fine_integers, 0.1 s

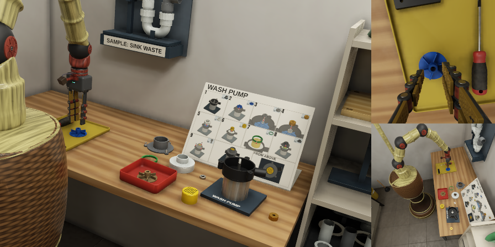R 606 166 72, -1 0 -100, 18 98 0, 34. Base. Camera -635 -738 666, 88 32 -36, 38 -92 11
60626,16631,7247,-2826,-31214,-9,3391,0,0,0

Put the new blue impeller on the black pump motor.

60610,16666,6763,-2820,-31217,-12,3391,-4,-2,0
